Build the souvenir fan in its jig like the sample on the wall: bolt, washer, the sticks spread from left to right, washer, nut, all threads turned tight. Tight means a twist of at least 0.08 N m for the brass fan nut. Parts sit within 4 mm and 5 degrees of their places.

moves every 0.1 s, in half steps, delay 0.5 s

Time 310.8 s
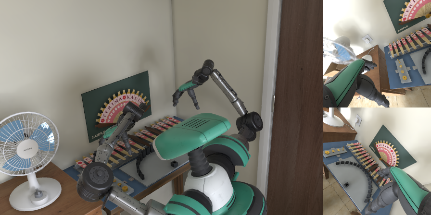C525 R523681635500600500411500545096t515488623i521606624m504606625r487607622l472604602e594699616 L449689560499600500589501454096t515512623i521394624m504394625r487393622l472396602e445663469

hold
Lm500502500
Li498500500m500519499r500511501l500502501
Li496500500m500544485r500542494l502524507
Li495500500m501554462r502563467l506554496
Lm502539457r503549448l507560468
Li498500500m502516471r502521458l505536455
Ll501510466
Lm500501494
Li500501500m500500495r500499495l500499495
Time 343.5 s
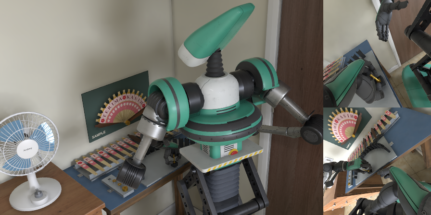C525 R548728616421522443460552575096t515488623i521606624m504606625r487607622l472604602e646680562 L505751625511599493423504436013t517475606i518437608m506457573r490459564l479461559e464702534

L488440497t500494500
L470448488501500502500t500499499i500501499m500500499l500500499
L449466476501498502500t500499500i500499500m500499500r500501501l501500500e477476470
L425484465501498502500l500500501e473468455
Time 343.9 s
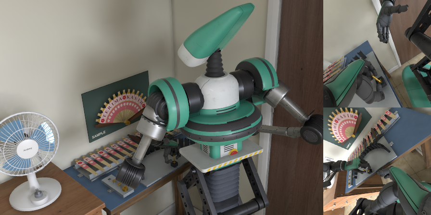C525 R548728616421522443460552575096t515488623i521606624m504606625r487607622l472604602e646680562 L505746625512599493423504436013t518475607i518437608m506457574r490459565l479461560e462701533

L407498455501496504500m500500501l500500501e469456443
L397508451502496506500t500501500i500499500e468450439
L394510451502496506500e475448441
L394510451502496506500i500498500e481450446
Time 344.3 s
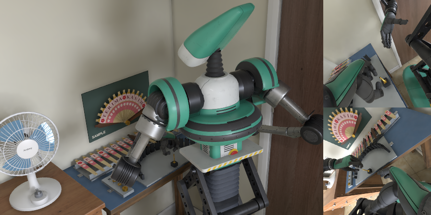C525 R548728617421522443460552575096t515488623i521606624m504606625r487607622l472604602e646680562 L499736623511599494423504436009t518471606i518437607m506457573r490460566l479461559e458698531

L393508449502496506500e486452453
L392510449502498506500t500501500i499499500e492460461
L392510449502498506500e498470468
L395510449502496506500t500502500i500499500
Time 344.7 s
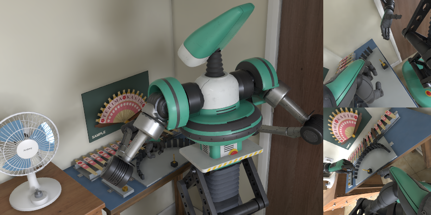C525 R548728616421522443460552575096t515488623i521606624m504606625r487607622l472604602e646680562 L479736614508600496425503434010t517471607i518435608m506457574r490460566l479461560e452688519

L398512450499496506500i500499500
L409518457499496506500i500499500
L428526465501498504500
L452534477
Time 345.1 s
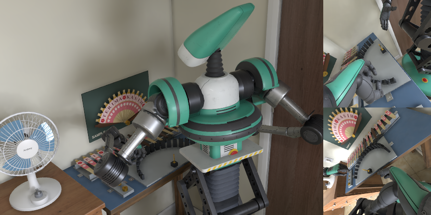C525 R548728616421522443460552575096t515488623i521606624m504606625r487607622l472604602e646680562 L453737603504600499427502432012t517472607i517434608m506457574r490460566l479461560e450679510

L475540487500500503500
L492538496
L499528498
L500516500
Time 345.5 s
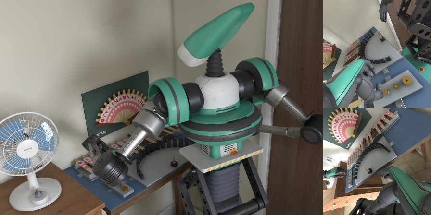C525 R548728616421522443460552575096t515488623i521606624m504606625r487607622l472604602e646680562 L436741595501600500428501431013t518473607i517433608m506457574r490460566l479461560e451677507

hold
hold
hold
L500502500
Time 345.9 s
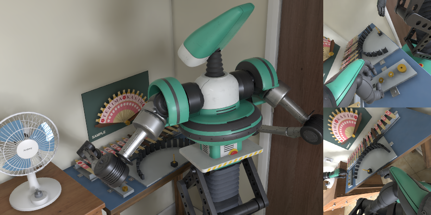C525 R548728616421522443460552575096t515488623i521606624m504606625r487607622l472604602e646680562 L433748594500600500428500430013t518473607i517433608m506457574r490460566l479461560e451679508

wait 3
L503504500
L503508500
L503512500
L501514502
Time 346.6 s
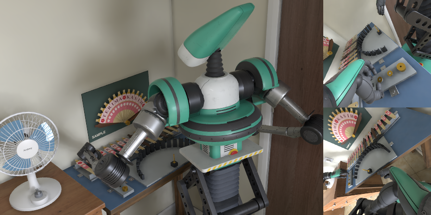C525 R548728616421522443460552575096t515488623i521606624m504606625r487607622l472604602e646680562 L433748594500600500428500430013t518473607i517433608m506457574r490460566l479461560e451680508

L501514502
L500510500
L500506500
hold
hold
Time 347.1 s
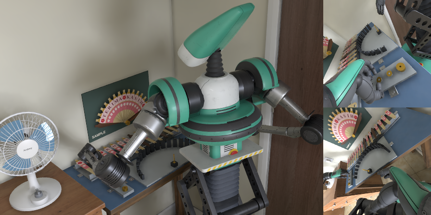C525 R548728616421522443460552575096t515488623i521606624m504606625r487607622l472604602e646680562 L434750594500600500428500431013t518473607i517433608m506457574r490460566l479461560e451681509

Lt500497500i500503500
Lt500495500i501505500
Li501505500
Li501505500
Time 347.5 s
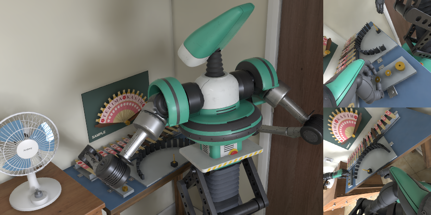C525 R548728616421522443460552575096t515488623i521606624m504606625r487607622l472604602e646680562 L434752594500600500428500430013t518473607i517433608m506457574r490460566l479461560e452681509

Lt500498500i500505500
Li500505500
Lt500501499i500501499m500500499r500500499l500500499
Lt500500498i500502498m500500497r500500498l500500498
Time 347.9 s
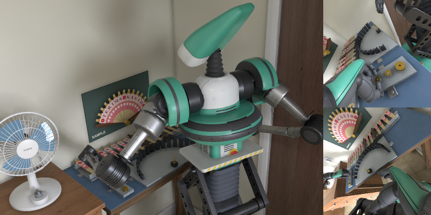C525 R548728616421522443460552575096t515488623i521606624m504606625r487607622l472604602e646680562 L434752594500600500428500430007t518469607i518437608m506457574r490460566l479461560e452681509

Lt500497498i500503498r500500497l501500497
Lm500500497r500500497
Lm500500497l500499498
Lt500498499r500499498l500499498
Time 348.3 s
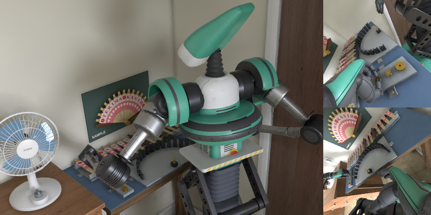C525 R548728616421522443460552575096t515488623i521606624m504606625r487607622l472604602e646680562 L434752594500600500428500430005t517469607i518441608m506457574r490460566l479461560e452681509

Lm500500498
L500500500
L500494500
L500484500
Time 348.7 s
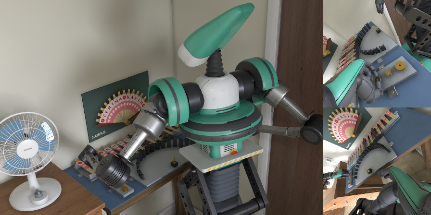C525 R548728616421522443460552575096t515488623i521606624m504606625r487607622l472604602e646680562 L434752594500600500428500430005t517468607i518440608m507457570r490460563l479461557e452681509

L500466500
L501452502
L505442504
L513442507
L531452517
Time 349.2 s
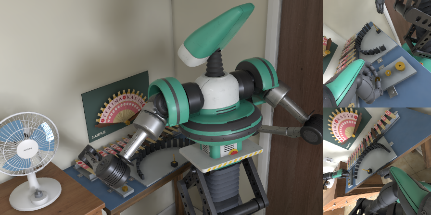C525 R548728616421522443460552575096t515488623i521606624m504606625r487607622l472604602e646680562 L434751594500600500428500430005t518468607i518440608m507457568r491459562l479460555e451680509

L554466527
L578482539
L595494548500502500500e493504513
L604498553
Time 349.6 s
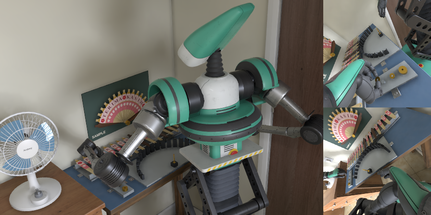C525 R548728616421522443460552575096t515488623i521606624m504606625r487607622l472604602e646680562 L435741594500600500428500430005t518468607i518440608m507457568r491459562l479460555e451677506

L606500555502502499500
L606500555
L606502552
L606500552
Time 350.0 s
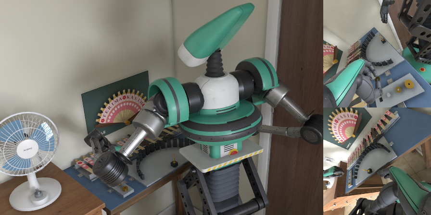C525 R548728616421522443460552575096t515488623i521606624m504606625r487607622l472604602e646680562 L447735600500600500428499431005t518468607i518440608m507457568r491459562l479460555e450677507

L606500552502502499500
L604500553e535564562
L599504550e542562561
L583506542e539548551
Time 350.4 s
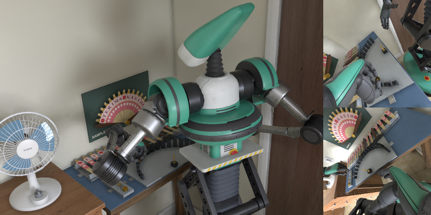C525 R548728616421522443460552575096t515488623i521606624m504606625r487607622l472604602e646680562 L469735611500600499427499431005t518468607i518440608m507457568r491459562l479460555e449682514

L563510530e532532538
L538510516500502500500e521518521
L518510507e512510509
L504506502
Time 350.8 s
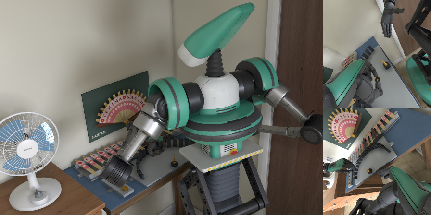C525 R548728616421522443460552575096t515488623i521606624m504606625r487607622l472604602e646680562 L491735621500600500427500432005t518468607i518440608m507457568r491459562l479460555e456695527

hold
hold
hold
hold
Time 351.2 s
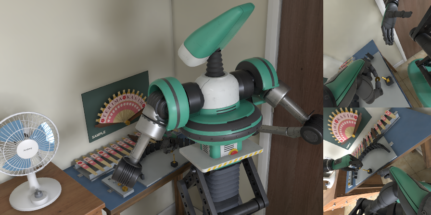C525 R548728616421522443460552575096t515488623i521606624m504606625r487607622l472604602e646680562 L503737626500600499426499433005t518468607i518440608m507457568r491459562l479460555e461700532

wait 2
L502502499
L505504496
L510506493
L510506490501500502500
L507508492
L505510496
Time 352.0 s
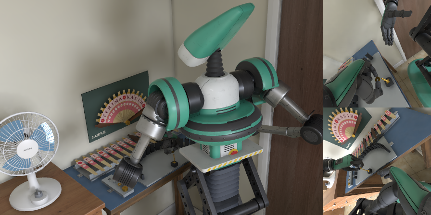C525 R548728616421522443460552575096t515488623i521606624m504606625r487607622l472604602e646680562 L503737626500600500426500433005t518468607i518440608m507457568r491459562l479460555e461700532

L502512499
L500510500
L500508500
L500506500
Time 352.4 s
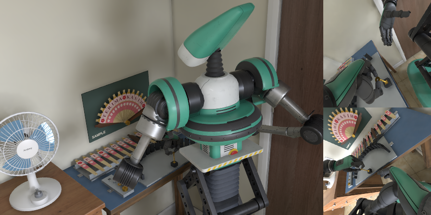C525 R548728616421522443460552575096t515488623i521606624m504606625r487607622l472604602e646680562 L504738625499600500426500432005t518468607i518440608m507457568r491459562l479460555e461700530

L500504500
hold
hold
L500512500499500498500
